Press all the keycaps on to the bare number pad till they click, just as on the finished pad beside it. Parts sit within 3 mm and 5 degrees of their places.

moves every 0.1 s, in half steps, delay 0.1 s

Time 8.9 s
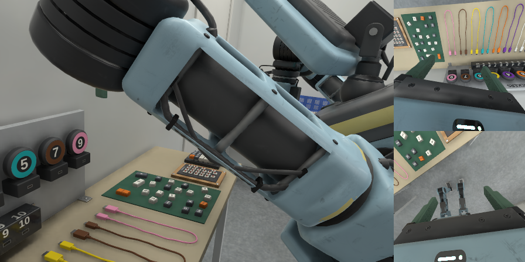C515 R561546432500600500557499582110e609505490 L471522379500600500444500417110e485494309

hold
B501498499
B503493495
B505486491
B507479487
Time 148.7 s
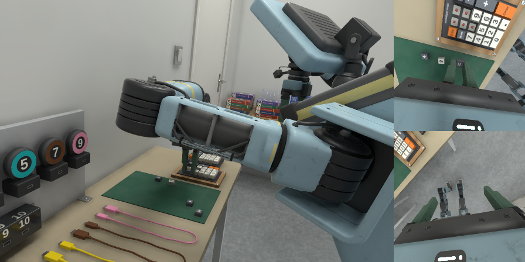C515 R585546472500600501569499573110e641505522 L504590450500600499596500472017e482526378

L498508589502502501500
L498510558
L499506532502502501500
L498504514
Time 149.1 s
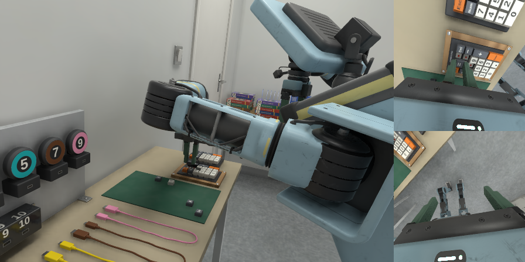C515 R585546472500600500569499573110e642505522 L504591470500600499596500471017e490528395

L498502504
hold
hold
L498510499
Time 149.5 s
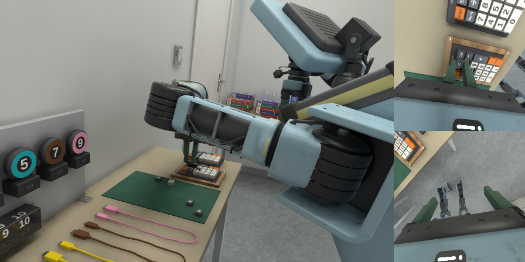C515 R585546472500600500569499573110e642505522 L504591472500600500595500470017e490529397

L499518497
L499518497
L500510500
L500504500
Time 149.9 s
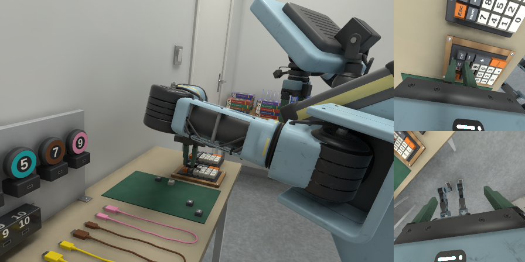C515 R585546472500600500569500573110e642505522 L504595471500600500595500470017e490530396

hold
hold
L500502500500500500510
L500502500500500500507
hold
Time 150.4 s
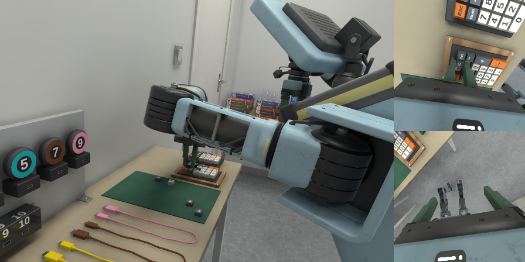C515 R585546472500600500569500573110e642505522 L504595471500600500595500470025e490531397

hold
L499494502
L500486504
L502484505
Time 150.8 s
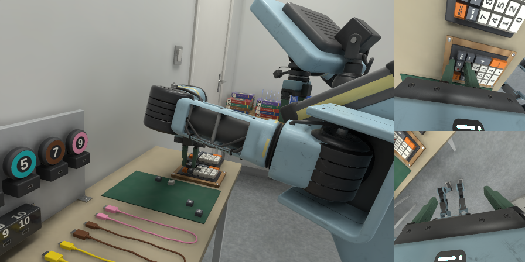C515 R585546472500600500569500573110e642505522 L504595472500600500595500470024e490531397

hold
hold
hold
L500500500500500500476
hold
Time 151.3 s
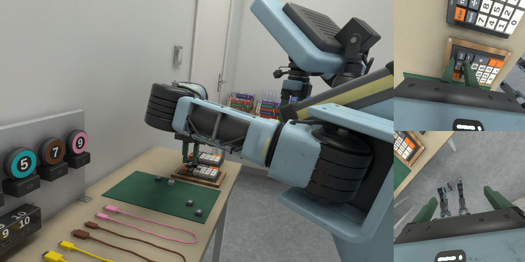C515 R585546472500600500569500573110e642505522 L504593472500600500595500470024e490530397

hold
hold
hold
hold
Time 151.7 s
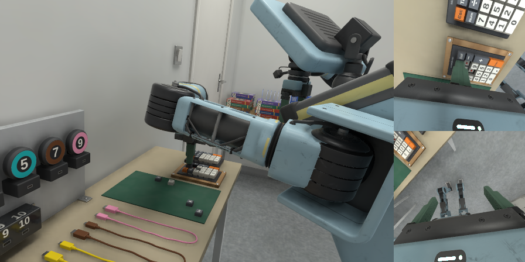C515 R585546472500600500569500573110e642505522 L504593472500600500595500470000e490530397

L500506500
L500516500
L500524500
L500532500
L501536498
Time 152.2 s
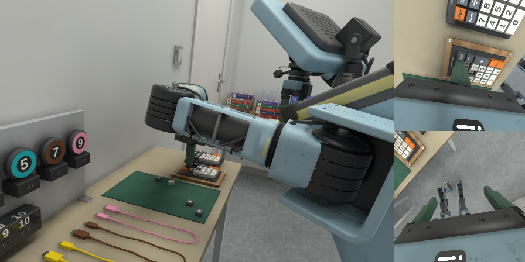C515 R585546472500600501569500573110e642505522 L504594472500600500595501470000e490530397

hold
L501536498
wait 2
L500514500
L499494497496502498525
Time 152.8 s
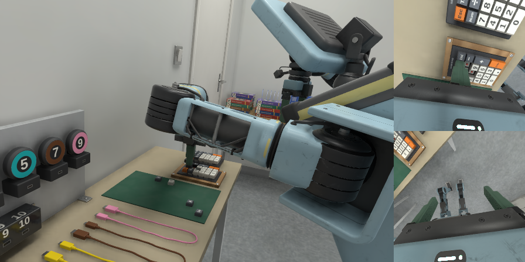C515 R586546471500600501569499573110e642505522 L504594472499600501595501470000e490531397

L491486490498516499500
L482482481503534499500
L468486468501556498500
L455490458500576500500e477492453
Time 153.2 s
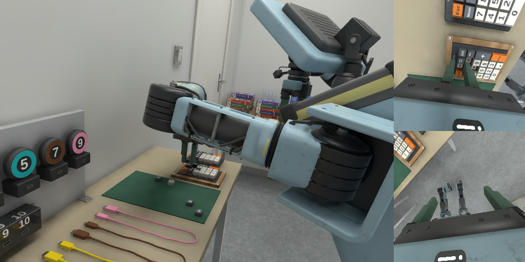C515 R585546472500600500569500573110e642505522 L502592470500600500591500458025e489530395

L449496451500588500500
L448498449500592500500
L446502448500596500500
L447506451500594500500
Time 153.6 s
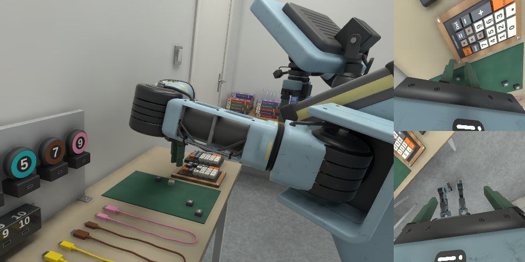C515 R585546472500600500569500573110e642505522 L492590460500600500550500413025e484529384

L455512458500580500500
L464518467500564500500
L477518477497544501500e495502481
L488516488497524501500
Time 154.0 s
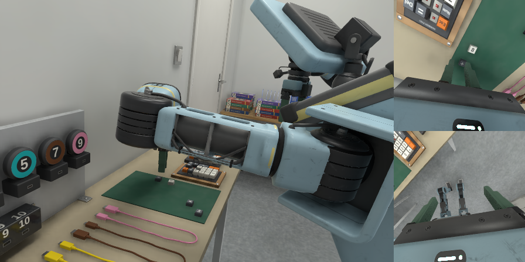C515 R585546472500600500569500573110e642505522 L482593451500600500491500400025e481532374

L495508496500510500500
L499506497
hold
hold
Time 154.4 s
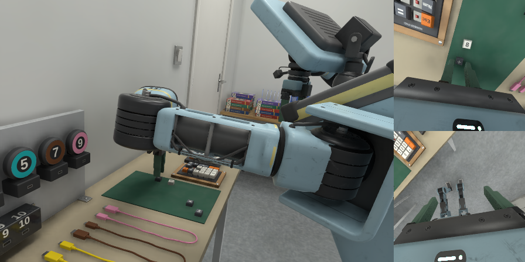C515 R585546472500600500569500573110e642504522 L481595449500600500480500402025e480533373

L500510500
L500520500
L500522500
L500516500
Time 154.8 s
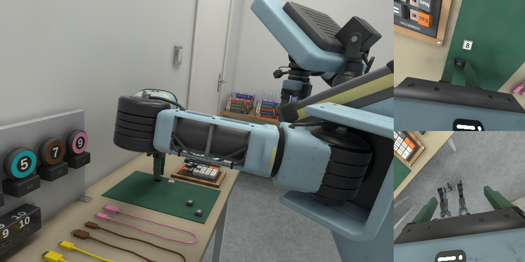C515 R585546472500600500569500573110e642504522 L481598449500600500480500402025e480534373

hold
L500502500
L500500500500500500475
hold
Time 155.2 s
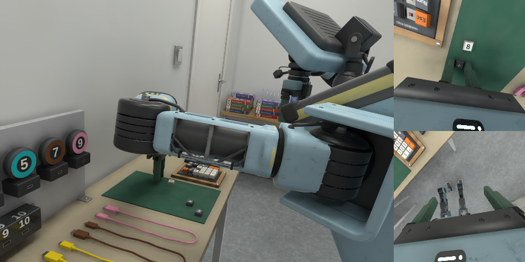C515 R585546472500600500569500573110e642504522 L481599449500600500480500402025e480535373

hold
hold
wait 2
L502486501500498500500
L505470504500492500500
